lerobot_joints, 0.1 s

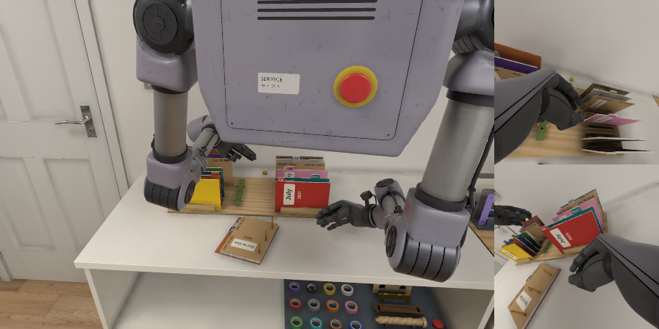R joints -12 -5 93 59 -59 -6, 353 -32 82, -19 86 -47, 98 13 -15, 4, tips 15 37 125, 21 57 125, 5 57 125, -12 57 122, -30 58 110. L joints 1 12 101 40 -60 45, 516 219 190, 13 -80 -58, -88 -36 30, 10, tips 15 -34 124, 22 -59 125, 5 -59 125, -11 -40 66, -27 -38 59. Torso joints 713. Base. Camera -479 -27 690, 86 23 -46, 25 -97 -2
{"right_j1.pos": -12.4, "right_j2.pos": -4.9, "right_j3.pos": 92.7, "right_j4.pos": 58.6, "right_j5.pos": -59.4, "right_j6.pos": -5.8, "right_grip.pos": 5, "right_thumb_x.pos": 15.1, "right_thumb_y.pos": 37.1, "right_thumb_z.pos": 124.6, "right_index_x.pos": 21.3, "right_index_y.pos": 56.6, "right_index_z.pos": 125.3, "right_middle_x.pos": 5.0, "right_middle_y.pos": 56.5, "right_middle_z.pos": 124.9, "right_ring_x.pos": -11.6, "right_ring_y.pos": 56.9, "right_ring_z.pos": 121.7, "right_little_x.pos": -30.3, "right_little_y.pos": 57.7, "right_little_z.pos": 109.5, "left_j1.pos": 1.0, "left_j2.pos": 12.1, "left_j3.pos": 100.8, "left_j4.pos": 39.9, "left_j5.pos": -59.7, "left_j6.pos": 45.3, "left_grip.pos": 10, "left_thumb_x.pos": 15.0, "left_thumb_y.pos": -34.4, "left_thumb_z.pos": 124.0, "left_index_x.pos": 21.5, "left_index_y.pos": -59.4, "left_index_z.pos": 124.9, "left_middle_x.pos": 5.0, "left_middle_y.pos": -59.0, "left_middle_z.pos": 125.1, "left_ring_x.pos": -11.3, "left_ring_y.pos": -39.8, "left_ring_z.pos": 65.7, "left_little_x.pos": -27.0, "left_little_y.pos": -37.6, "left_little_z.pos": 59.4, "t1.pos": 713.0, "forward.pos": 0.0, "left.pos": 0.0, "turn_left.pos": 0.0}

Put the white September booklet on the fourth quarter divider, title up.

{"right_j1.pos": -12.3, "right_j2.pos": -4.8, "right_j3.pos": 92.6, "right_j4.pos": 58.7, "right_j5.pos": -59.4, "right_j6.pos": -5.9, "right_grip.pos": 5, "right_thumb_x.pos": 15.2, "right_thumb_y.pos": 37.1, "right_thumb_z.pos": 124.7, "right_index_x.pos": 21.2, "right_index_y.pos": 56.7, "right_index_z.pos": 125.0, "right_middle_x.pos": 5.0, "right_middle_y.pos": 55.7, "right_middle_z.pos": 124.9, "right_ring_x.pos": -11.9, "right_ring_y.pos": 57.0, "right_ring_z.pos": 121.7, "right_little_x.pos": -30.6, "right_little_y.pos": 58.1, "right_little_z.pos": 109.5, "left_j1.pos": 8.9, "left_j2.pos": 9.3, "left_j3.pos": 89.7, "left_j4.pos": 42.3, "left_j5.pos": -55.1, "left_j6.pos": 31.4, "left_grip.pos": 10, "left_thumb_x.pos": 15.1, "left_thumb_y.pos": -34.0, "left_thumb_z.pos": 124.0, "left_index_x.pos": 21.6, "left_index_y.pos": -60.0, "left_index_z.pos": 125.0, "left_middle_x.pos": 5.0, "left_middle_y.pos": -59.6, "left_middle_z.pos": 125.2, "left_ring_x.pos": -11.4, "left_ring_y.pos": -39.9, "left_ring_z.pos": 65.6, "left_little_x.pos": -27.1, "left_little_y.pos": -37.6, "left_little_z.pos": 59.5, "t1.pos": 713.0, "forward.pos": -0.1, "left.pos": 0.2, "turn_left.pos": 0.0}
